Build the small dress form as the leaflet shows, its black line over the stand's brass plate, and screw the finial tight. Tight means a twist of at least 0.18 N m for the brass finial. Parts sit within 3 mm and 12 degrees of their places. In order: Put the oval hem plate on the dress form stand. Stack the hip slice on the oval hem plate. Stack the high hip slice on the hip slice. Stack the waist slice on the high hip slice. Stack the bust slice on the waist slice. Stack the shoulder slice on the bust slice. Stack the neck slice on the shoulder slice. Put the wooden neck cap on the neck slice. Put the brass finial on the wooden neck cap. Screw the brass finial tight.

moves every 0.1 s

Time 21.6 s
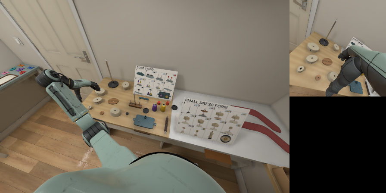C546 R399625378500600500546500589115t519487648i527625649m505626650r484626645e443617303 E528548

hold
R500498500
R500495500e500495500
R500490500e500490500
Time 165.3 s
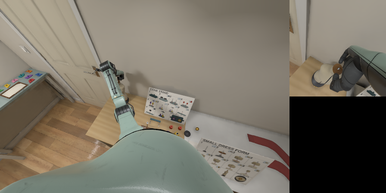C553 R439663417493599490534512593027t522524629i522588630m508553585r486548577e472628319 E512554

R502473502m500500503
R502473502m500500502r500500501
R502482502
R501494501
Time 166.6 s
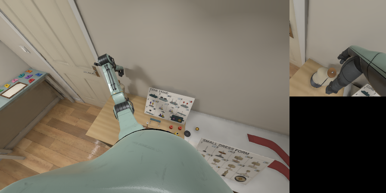C553 R440652419493599490534512593107t522490649i528619651m508615651r486548579e471624322 E512554

Rt498496499m501511499
hold
R508503496500501500500t499502500i500499500m500501500
R522508489500504500500m500498500
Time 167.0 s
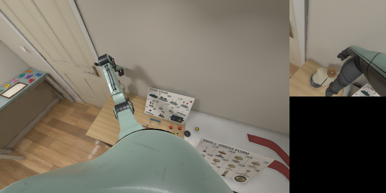C553 R440652418492599490534512593115t520487648i531625649m508625650r486548579e472625321 E512554

R535513483500508500500t500503501i500498500m500496500
R542515481501509499500t500504501m500498500
R545516480501509499500t500509502i500502500m500497501r500500499
R545516479500510499500t500504500i500503498m500497500r500500501
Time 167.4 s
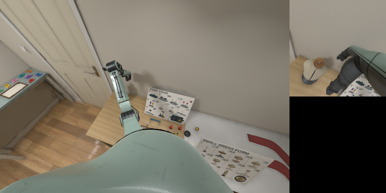C553 R458658410492599493546510588107t520493649i530618652m508621650r486548579e480636313 E512554

R545517479499510499500t500504499i500501498m500495500
R545517480500510499500t500501499i500499499m500495500r500500501
R545517479500510499500t500504500i500496500m500495500
R544517479500509499500i500495500m500495500
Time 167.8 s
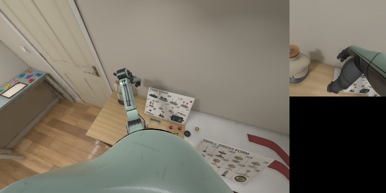C553 R478666401491599495559509580100t520498649i530617650m508616650r486548580e489646303 E512554

R544516479500509499500t500505500i500495500m500495500
R544516480500510498500i500496500m500496500
R544517480499510498500t500505500i500495500m500495500
R544517480499509499500i500495500m500496500
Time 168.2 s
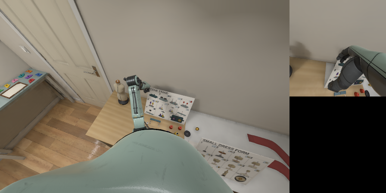C553 R498673392492600496570508571088t520503649i530611650m508610650r486548580e497652294 E512554

R544516480500509499500t500505500i500495500m500495500
R544516479500510499500i500495500m500496500
R544517479500510499500t500504500i500495500m500495500
R544517479500509498500t500504500i500495500m500496500
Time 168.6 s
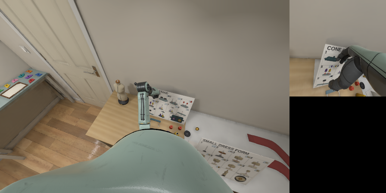C553 R518681383492600497580508560077t520508649i530604650m508604650r486548580e503656284 E512554

R544516480500509498500t500505500i500495500m500495500
R544516480500510498500i500496500m500496500
R544517480500510498500t500504500i500495500m500495500
R544517480500509499500t500504500m500496500
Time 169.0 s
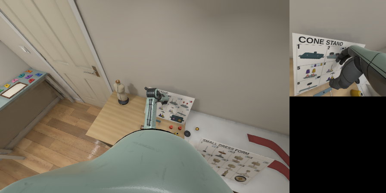C553 R537688374494600499588506548067t520512649i530599650m508599650r486548580e507658277 E512554

R544516480500509499500t500504500i501495500m500495500
R544515480500510498500t500504500i501496500m500496500
R544515479500510498500t500504500i500495500m500495500
R544515479500510498500t500504500i500496500m500496500
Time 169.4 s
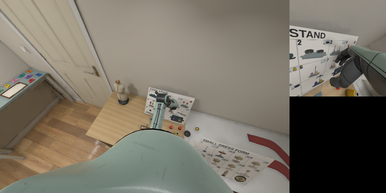C553 R557695366494600500594506534057t520517649i531593650m508593650r486548580e511659272 E512554

R545515480500509498500t500504500i500495500m500495500
R545514480500509498500t500504500i500496500m500496500
R545513479500510498500t500504500i500495500m500495500
R545512479500510498500t500504500
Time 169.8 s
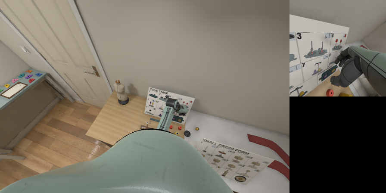C553 R577701357496600500598504521047t520522649i531588650m508588650r486548580e514660270 E512554

R545512480500509498500t500504500
R545512480500509498500t500501500i500499500
R545512480500510498500t500505499i500497499m500497499r500500498
R545512480499510498500t500502500i500499500m501500500r500500499
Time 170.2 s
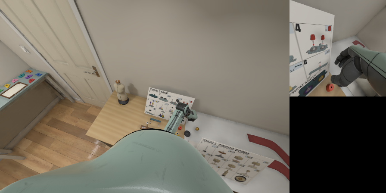C553 R597707348497600501600503506041t520525649i531585650m508585650r486548580e519659271 E512554

R545514479499509498500t500503500i500499500m500499500
R545515480500509498500t500499501i500502501m500502501r500500501
R543518481500509498500i500501500
R540520482500508498500m500501500
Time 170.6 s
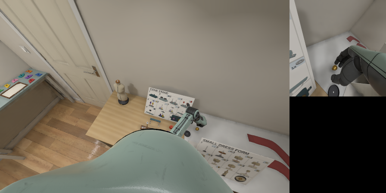C553 R617714338498600500600502492040t520527649i531585650m508586650r486548580e528656274 E512554

R533524485500507498500
R523527490500505499500
R512521495
R504509499
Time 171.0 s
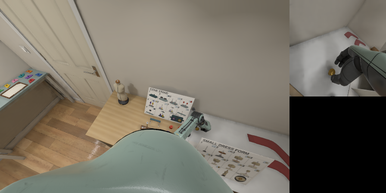C553 R627724333498600500599502485040t520526649i531585650m508586650r486548580e534654277 E512554

hold
hold
hold
R500511500499501499500
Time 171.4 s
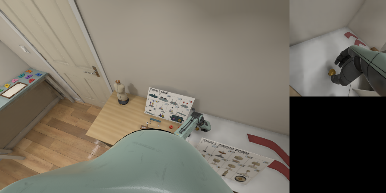C553 R628725333499600501599501485040t520526649i531585650m508586650r486548580e534654277 E512554

R500521500
R500521500
R500516500
R500508500
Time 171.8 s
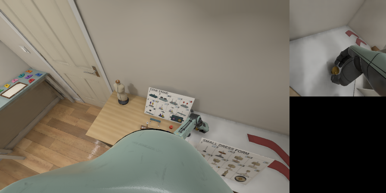C553 R628733333500600499599500484040t520526649i531585650m508586650r486548580e536653278 E512554

R499502500
hold
R500500500t500503499i500499500m500498500
Rt500507499i500495500m500495500
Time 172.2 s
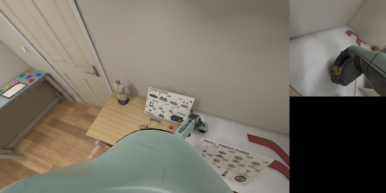C553 R628734333500600500599500484040t520527649i531585650m508585650r486548580e536653278 E512554

Rt500506500i500492500m500492500
Ri500495500m500495500
Rt500503500i500495500m500495500
Rt500504500i500496500m500496500
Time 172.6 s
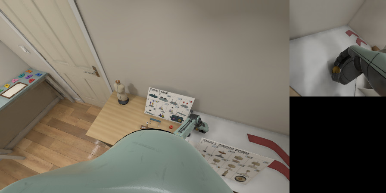C553 R628734333500600500599500484027t520532649i531578650m508578650r486548580e536653279 E512554

Rt500502500i500499500m500499500
Rt500507498i499498499m500498499r500500498
Rt501514496i499496498m500495497r500500496
Rt501516495i499494498m500493497
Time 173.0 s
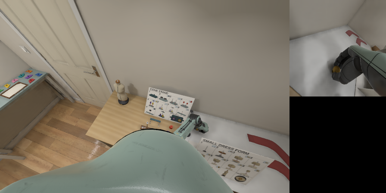C553 R628734333500600500599500484022t520536648i530577649m508577650r486548578e536653279 E512554

R500499500i499493498r500500496
R500494500t501515496i499492498m499493497r500500497
R500487500t501516496i499491498m499491497r500500497
R500477500r500501497
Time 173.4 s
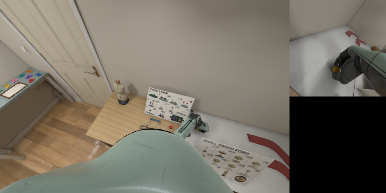C553 R628731333500600500599500484020t520537648i531576649m508576649r487548574e535653278 E512554

R500471500
R499481500t501515496m500492497r500501497
R499494500t500513496i499493498m500493497r500501497
Rt500512497m500494498r500501497
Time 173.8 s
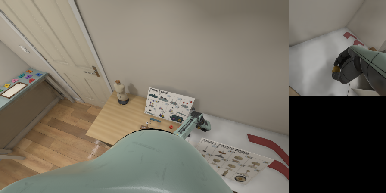C553 R628723333500600500599500484020t520536648i531576650m508576649r486550570e534654277 E512554

Rt500511497i499494498r500501498
R499497501500499500500t500510497i499495498r500502498
R493484504500496500500i499495499m500495498
R485472507500493500500t500510498
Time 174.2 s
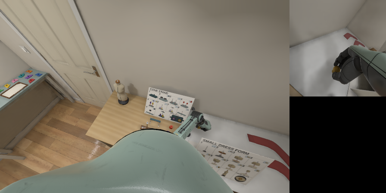C553 R626721334500600500599500487021t520536648i531576649m508576650r486552567e532654276 E512554

R474470513500488500500t500511497m500494498
R465476517500484500500
R461481519500482501500
R461485519500482501500t501509498m500495498
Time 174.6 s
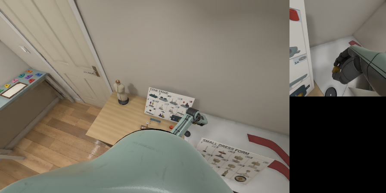C553 R613709341501600500600499509021t520536648i531576650m508576650r486552567e524658271 E512554

R461487519500482501500
R461489519500481501500t501508498i499496499
R461490519500481501500t500508498
R461490519500482501500
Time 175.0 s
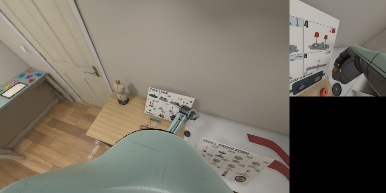C553 R596704349501600499593499536021t520536648i531576650m508576650r486552567e517660267 E512554

R461490519501482501500
R461490519501482501500
R461491519500482501500
R461490519500481501500
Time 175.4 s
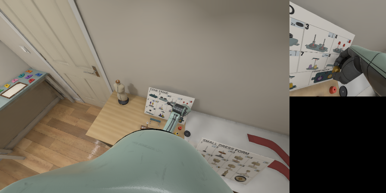C553 R579700357501600500580500560021t520536648i531576650m508576650r486552567e513661264 E512554

R461489519500481501500
R461489519500482501500
R461488519501482501500
R461487519501482501500
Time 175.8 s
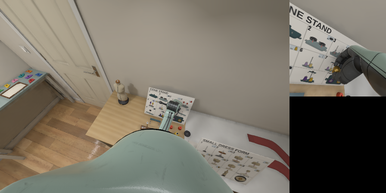C553 R561695365501600500561500580021t520536648i531576650m508576650r486552567e511661264 E512554

R461487519500482501500
R461487519500481501500
R461487519500481501500
R461486519500482501500
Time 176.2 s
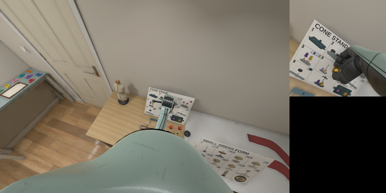C553 R544689373501600500536500593021t520536648i531576650m508576650r486552567e510660267 E512554

R461485519501482501500
R461485518501482501500
R461484518500482501500
R461484519500482501500
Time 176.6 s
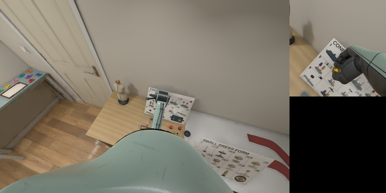C553 R527682381501600501509499600021t520536648i531576650m508576650r486552567e510659274 E512554

R461485519500482501500
R462485518500482502500
R461484518500481502500
R461483518500481501500
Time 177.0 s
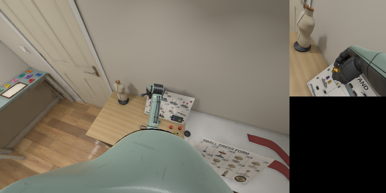C553 R510676389500600500481500598021t520536648i531576650m508576650r486552567e509656284 E512554

R462483517500482501500
R462483517500482501500
R462482517500482501500
R462482517500482501500
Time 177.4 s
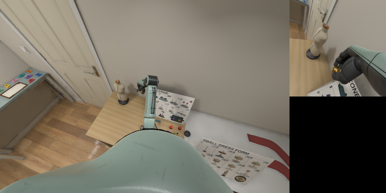C553 R493668397499600500455500589021t520536648i531576650m508576650r486552567e507651296 E512554

R462482516500482501500
R462481516501483501500
R462481515501483501500
R462481515500482501500
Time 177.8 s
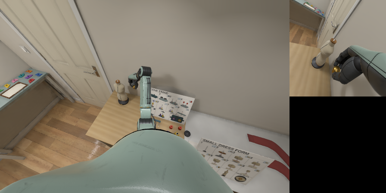C553 R476661404499600500433500574021t520536648i531576650m508576650r486552567e503643309 E512554

R462481515500482501500
R462481515501482501500
R462482515501482501500
R462482515500483501500
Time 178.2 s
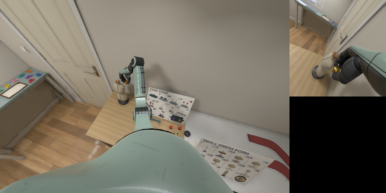C553 R458653410499600500414499552021t520536648i531576650m508576650r486552567e497632322 E512554

R463484514500483501500
R464487514501483501500
R469494512501486501500
R477499509501489501500
